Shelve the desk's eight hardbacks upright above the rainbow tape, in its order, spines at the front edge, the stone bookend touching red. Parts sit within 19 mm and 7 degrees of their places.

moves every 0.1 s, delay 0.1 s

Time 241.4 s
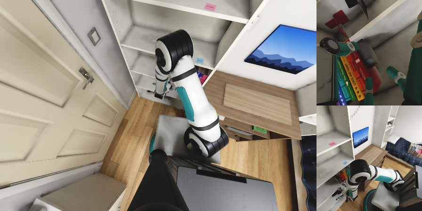C569 R522701380525562574520422559075t500454646i613463629m527537646r473537646l387463629e515562320

R508498487
R504499495
hold
hold
hold
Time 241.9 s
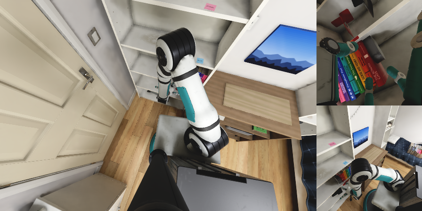C569 R526700373525562574520421559075t500454646i613463629m527537646r473537646l387463629e515560319

hold
hold
hold
hold
hold
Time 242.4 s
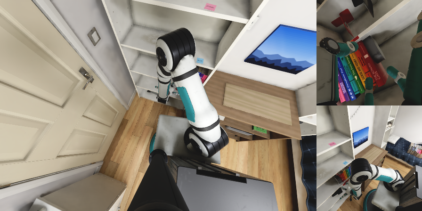C569 R526701374525562574520421559075t500454646i613463629m527537646r473537646l387463629e515560319

hold
hold
hold
hold
hold
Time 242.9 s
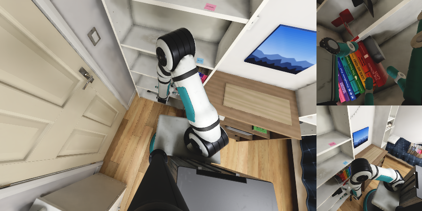C569 R526701374525562574520421559075t500454646i613463629m527537646r473537646l387463629e515560319

done
